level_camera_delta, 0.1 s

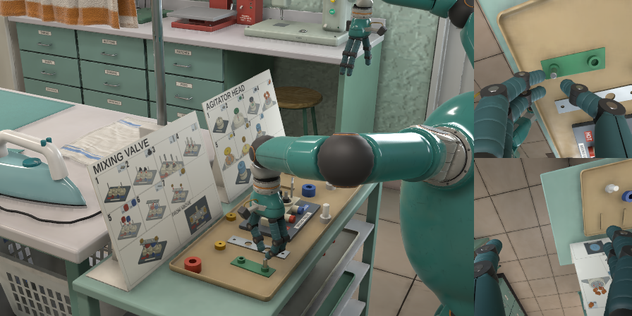R 371 475 1801, 0 100 0, -61 0 -80, 126, tips 0 -75 146, 12 74 147, -12 74 147. L 70 731 1166, 2 100 -3, -67 4 75, 18, tips 0 18 146, 12 -17 146, -12 -16 147. Base. Camera 798, 0 40 92, 100 0 0

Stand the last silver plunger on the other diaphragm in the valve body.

R500500500 L500503501501500500501t500500500i500500500m500500500 B500500500
